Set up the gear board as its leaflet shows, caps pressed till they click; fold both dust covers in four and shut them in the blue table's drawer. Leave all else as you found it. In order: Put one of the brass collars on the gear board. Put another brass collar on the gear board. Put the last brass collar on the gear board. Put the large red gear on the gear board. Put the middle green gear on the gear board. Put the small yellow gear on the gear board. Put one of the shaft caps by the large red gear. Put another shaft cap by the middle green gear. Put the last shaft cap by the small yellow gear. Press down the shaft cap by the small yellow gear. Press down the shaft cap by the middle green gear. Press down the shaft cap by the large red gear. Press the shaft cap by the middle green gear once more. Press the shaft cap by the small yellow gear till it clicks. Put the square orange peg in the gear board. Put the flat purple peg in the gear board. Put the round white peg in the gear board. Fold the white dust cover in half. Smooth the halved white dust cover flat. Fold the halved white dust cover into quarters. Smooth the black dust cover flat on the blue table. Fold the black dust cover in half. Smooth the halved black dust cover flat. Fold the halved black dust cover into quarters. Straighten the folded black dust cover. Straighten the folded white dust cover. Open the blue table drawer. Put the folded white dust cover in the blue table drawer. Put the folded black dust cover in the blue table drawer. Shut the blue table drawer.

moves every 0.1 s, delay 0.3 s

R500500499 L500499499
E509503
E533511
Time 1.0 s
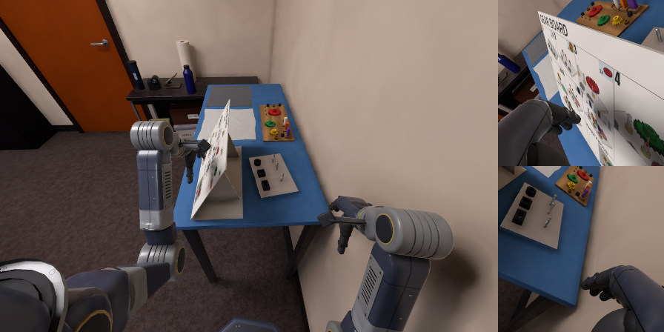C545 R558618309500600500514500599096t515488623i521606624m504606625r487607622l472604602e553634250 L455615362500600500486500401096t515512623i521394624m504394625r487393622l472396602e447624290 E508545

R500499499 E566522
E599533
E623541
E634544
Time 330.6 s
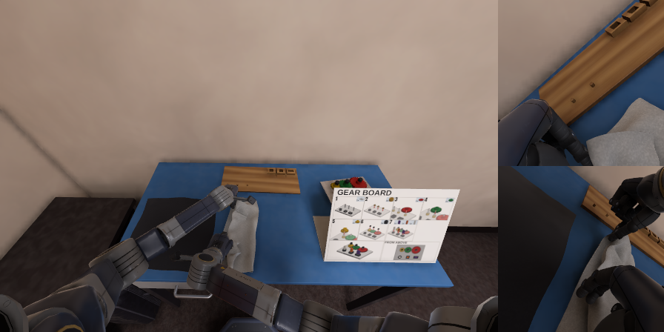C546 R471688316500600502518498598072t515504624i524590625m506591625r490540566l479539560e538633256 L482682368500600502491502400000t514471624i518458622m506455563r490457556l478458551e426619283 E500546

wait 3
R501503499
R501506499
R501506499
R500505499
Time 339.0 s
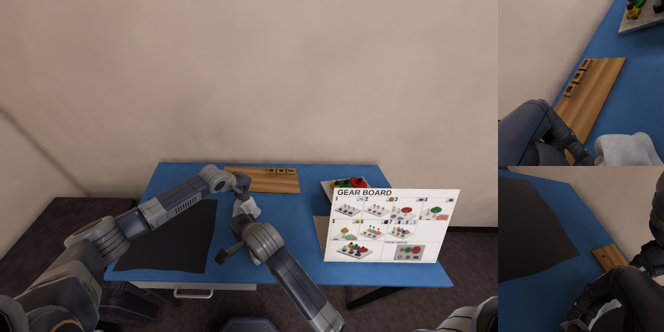C546 R493658319497600505454494589000t517539622i524555625m507554624r490543556l478542551e555636239 L495657363503600504439505421000t514471623i518458622m506455563r490457556l478458551e416606292 E500546

R508467499504500502500 L506467499503500497500e497491505
R507467499504500502500 L505467498503500498500t503481495e497492505
R506467498503500502500 L505467499504500498500e497491505
R505467498503500502500 L505467499504501497500
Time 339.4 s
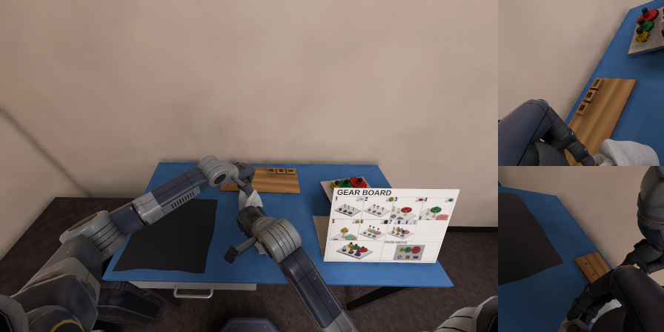C546 R498644319494599511455487588000t517539622i524555625m507554624r490543556l478542551e555636238 L499643364508599510439513422000t514471623i518458622m506455563r490457556l478458551e415603293 E500546

R504466498504500502500 L504467499503500497500
R504466498504500502500 L503467498503500498500
R504466498504500502500 L504467498503500497500
R504467499504500502500 L503467498503500497500e498488507
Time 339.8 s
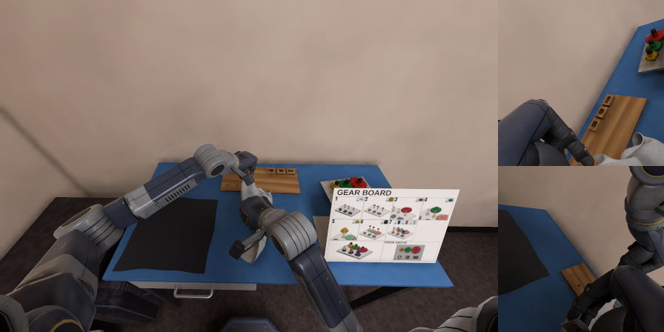C546 R500629319491598517455481587000t517539622i524555625m507554624r490543556l478542551e553636243 L501629364512598515440519423000t514470624i518457623m506455563r490457556l478458551e413599295 E500546

R503467499504500501500 L503467499503500498500e497486507
R502467498503500501500 L502467499503500498500e498487506
R501467498503500502500 L502468498503500497500e500488506
R501470498503500502500 L501470498503500498500e498489505
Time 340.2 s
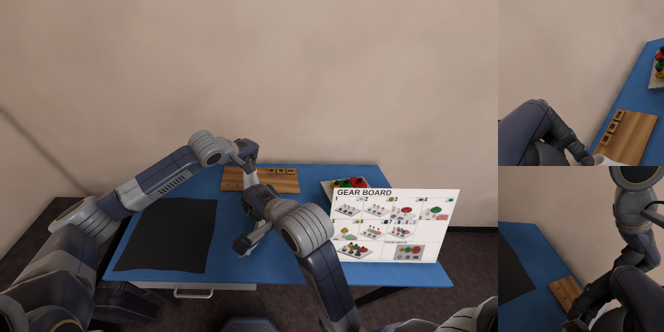C546 R502614319488597523456474586000t517539622i524555625m507554624r490543556l478542551e548635252 L502614364515597520440525424000t514470624i518457623m506455563r490457556l478458551e412594298 E500546

R501478498502500501500 L500478499502500499500
R501486499 L501486499501501499500
R501493499501500500500 L501493498
L500497499501500500500
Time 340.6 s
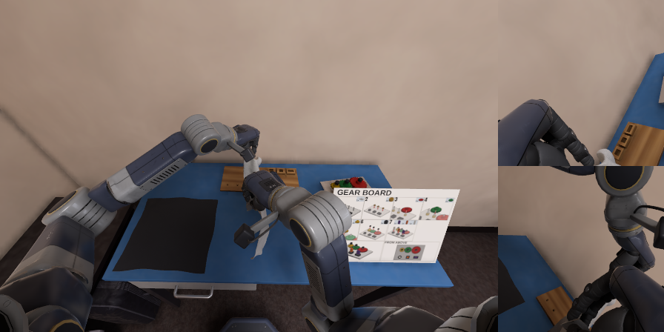C546 R502602319486595527457470585000t517539622i524555625m507554624r490543556l478542551e543632263 L502602364518595524441530425000t514470624i518457623m506455563r490457556l478458551e412590300 E500546

hold
hold
hold
R500499499
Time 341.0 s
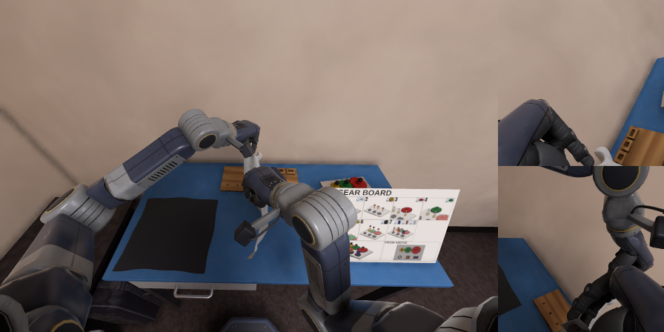C546 R502601319486595528457469585000t517539622i524555625m507554624r490543556l478542551e542631265 L503600364519595524441531425000t514470624i518457623m506455563r490457556l478458551e412589300 E500546

hold
hold
hold
hold
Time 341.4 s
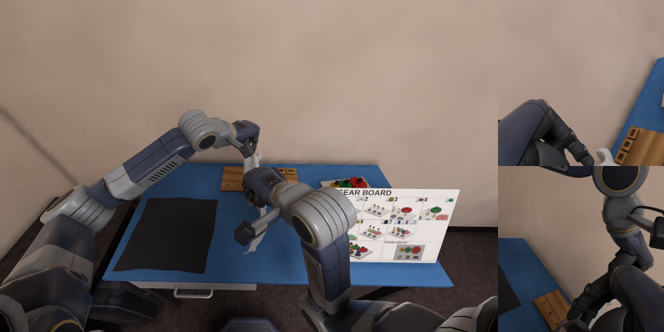C546 R502600319486595528457469585000t517539622i524555625m507554624r490543556l478542551e542631265 L503600364519595524441531425000t514470624i518457623m506455563r490457556l478458551e412589300 E500546

hold
hold
hold
hold
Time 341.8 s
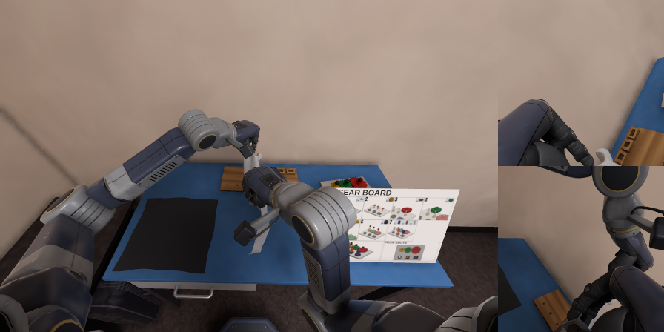C546 R502600319486595528457469585000t517539622i524555625m507554624r490543556l478542551e542631265 L503600364519595524441531425000t514470624i518457623m506455563r490457556l478458551e412589300 E500546

hold
hold
hold
hold
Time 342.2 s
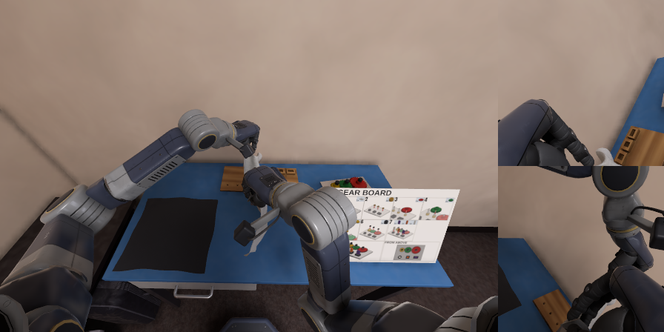C546 R502600319486595528457469585000t517539622i524555625m507554624r490543556l478542551e542631265 L503600364519595524441531425000t514470624i518457623m506455563r490457556l478458551e412589300 E500546

hold
hold
hold
hold
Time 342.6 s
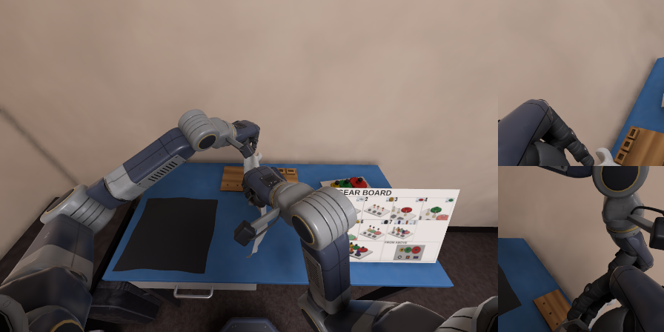C546 R502600319486595528457469585000t517539622i524555625m507554624r490543556l478542551e542631265 L503600364519595524441531425000t514470624i518457623m506455563r490457556l478458551e412589300 E500546

hold
hold
hold
hold
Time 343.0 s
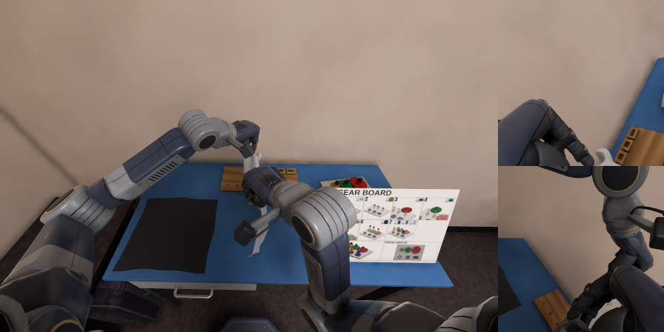C546 R502600319486595528457469585000t517539622i524555625m507554624r490543556l478542551e542631265 L503600364519595524441531425000t514470624i518457623m506455563r490457556l478458551e412589300 E500546

hold
hold
hold
hold
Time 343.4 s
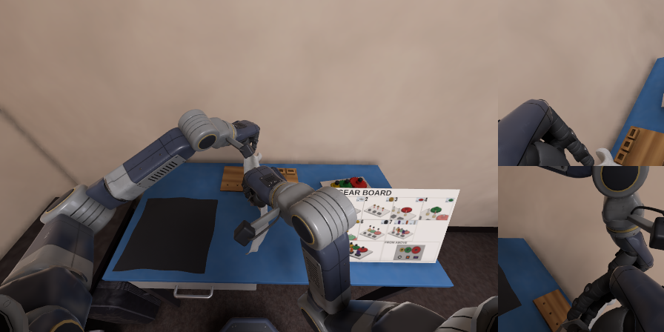C546 R502600319486595528457469585000t517539622i524555625m507554624r490543556l478542551e542631265 L503600364519595524441531425000t514470624i518457623m506455563r490457556l478458551e412589300 E500546

hold
hold
hold
hold
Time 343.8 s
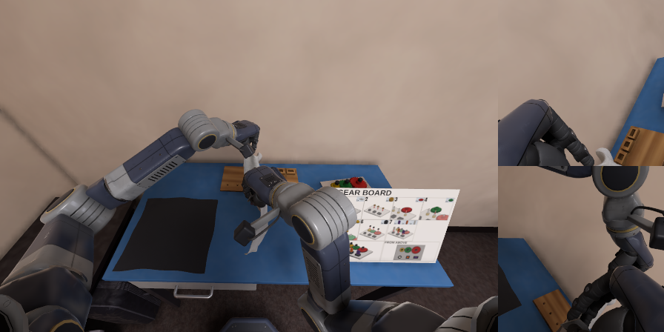C546 R502600319486595528457469585000t517539622i524555625m507554624r490543556l478542551e542631265 L503600364519595524441531425000t514470624i518457623m506455563r490457556l478458551e412589300 E500546

hold
hold
hold
hold
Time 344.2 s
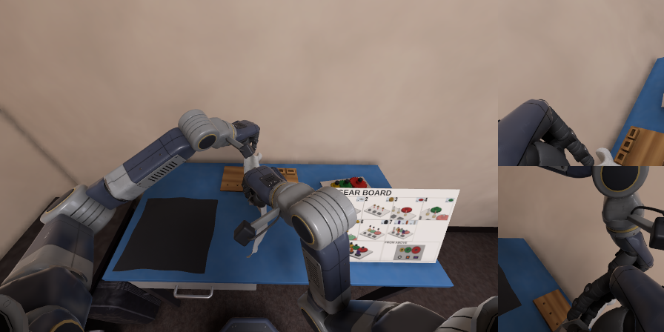C546 R502600319486595528457469585000t517539622i524555625m507554624r490543556l478542551e542631265 L503600364519595524441531425000t514470624i518457623m506455563r490457556l478458551e412589300 E500546

hold
R498500499 L498500500
R494499499 L495500502500499500500
R488499500 L490499505
R483499500500501500500 L485499508500499500500
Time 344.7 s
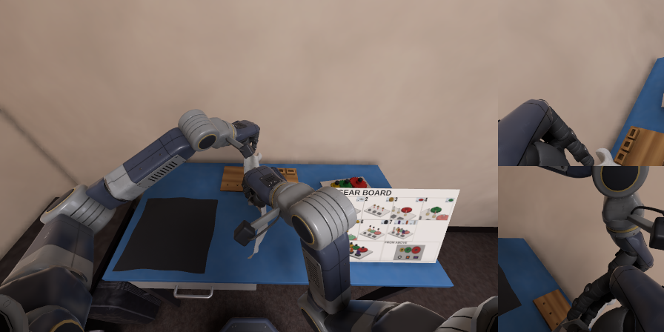C546 R502601319486595528457469585000t517539622i524555625m507554624r490543556l478542551e542631265 L502600364519595524441531425000t514470624i518457623m506455563r490457556l478458551e412589300 E500546

R481499500 L482499509499498500500
R480499500500501501500 L481500509499498500500
R479499500500502501500 L482500509500498500500
R479499500 L482499509500497500500e492497496
